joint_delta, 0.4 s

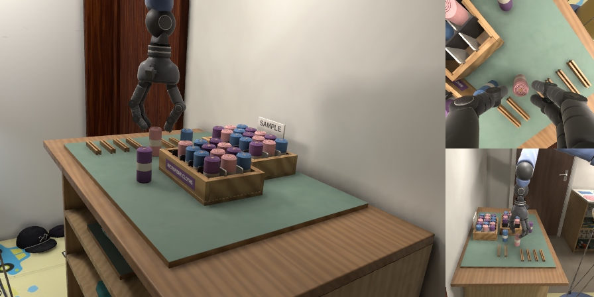R joints 105 8 -116 112 -63 5 39, 602 99 106, -1 -1 -100, -89 46 0, 44, tips 0 -34 177, 15 32 178, -15 33 178. Torso joints 717. Base. Camera 479 -918 339, 29 92 -28, 96 -28 8

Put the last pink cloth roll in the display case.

R489499494496504488497500t500500500i500500500m500500500 B500500500
